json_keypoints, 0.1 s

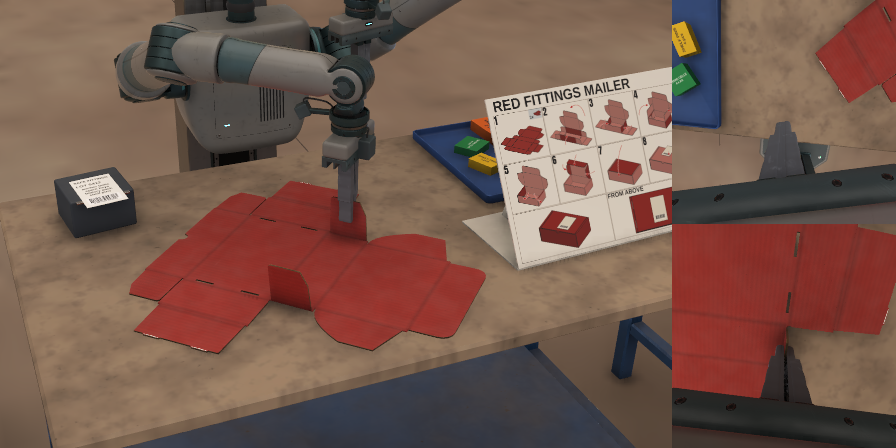R 700 -8 52, -1 0 -100, -70 72 1, 2. L 415 137 159, 0 0 -100, 26 -97 0, 0. Base. Camera 2156 -630 917, -81 33 -49, 38 93 1
{"right": {"points": [701.6, -7.4, 171.6, 708.1, -15.5, 51.6, 692.8, 0.3, 51.7]}, "left": {"points": [415.3, 137.5, 279.0, 417.5, 127.8, 159.0, 412.4, 147.1, 159.0]}, "base": [0.0, 0.0, 0.000]}

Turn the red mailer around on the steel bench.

{"right": {"points": [692.6, 31.3, 171.6, 696.4, 22.6, 51.6, 686.2, 39.8, 51.7]}, "left": {"points": [415.4, 137.9, 279.2, 417.6, 128.1, 159.2, 412.4, 147.5, 159.2]}, "base": [0.0, -0.1, 0.000]}
